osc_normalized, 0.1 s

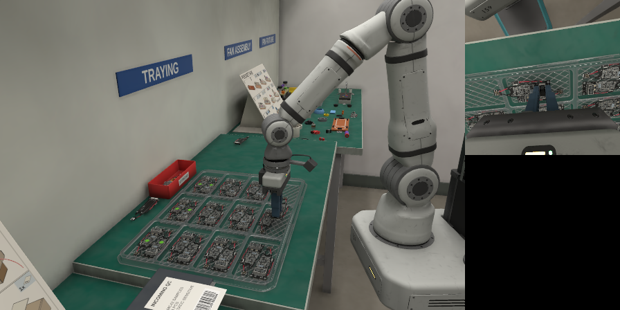R 405 20 926, -1 0 -100, 34 94 -1, 12. Base. Camera 490 873 1410, 3 -93 -35, -100 -2 -3

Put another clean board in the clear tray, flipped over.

[0.008, 0.050, -0.009, -0.007, 0.000, 0.020, 0.85, 0.000, 0.000, 0.000]
